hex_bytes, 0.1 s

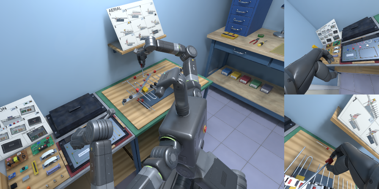R -41 630 1062, 0 100 1, -53 -1 84, 12, tips 15 27 124, 15 64 125, 7 45 62, -11 43 55, -22 42 51. L -274 615 389, -9 100 4, 92 10 -39, 35, tips 15 -22 124, 23 -72 125, 6 -72 125, -10 -40 66, -21 -39 60. Base. Camera 1739, -4 66 75, 100 6 0

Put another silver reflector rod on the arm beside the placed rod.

88C7637D47FB7FC722FFF800800800800800800800800800800800800800800800800800800800800800A30800800800800800800800800800800800800800800800800800800
